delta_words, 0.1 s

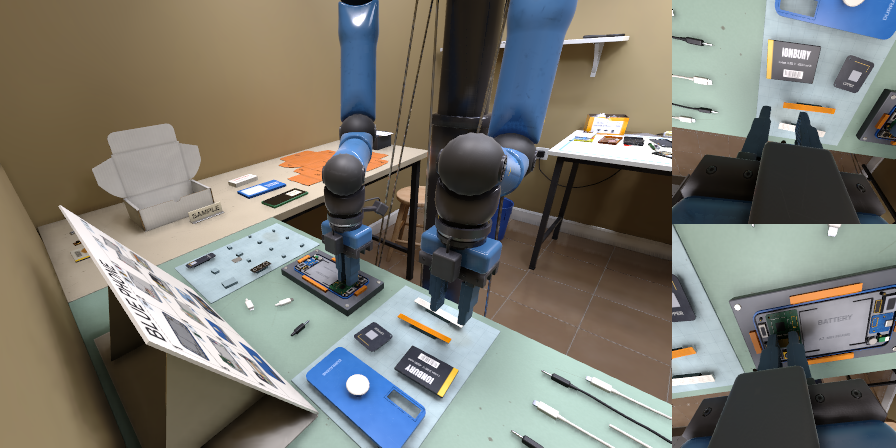R 3 413 563, 0 100 0, -71 0 70, 13. L 156 349 385, 0 100 0, -71 0 70, 34. Base. Camera 1252, -3 46 89, 100 6 0

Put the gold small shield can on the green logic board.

R down 1 tipaway 0 close 5 L right 0 B500500500
